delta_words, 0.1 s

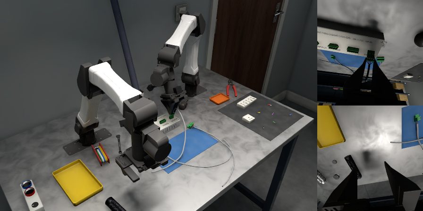R -77 671 645, -2 100 3, 79 0 61, 75. L 57 716 1018, 27 91 -31, 77 -1 63, 20. Camera 790, 0 56 83, 100 0 0

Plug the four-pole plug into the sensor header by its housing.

L left 4 down 3 away 5 tipaway 1 cw 1 close 11
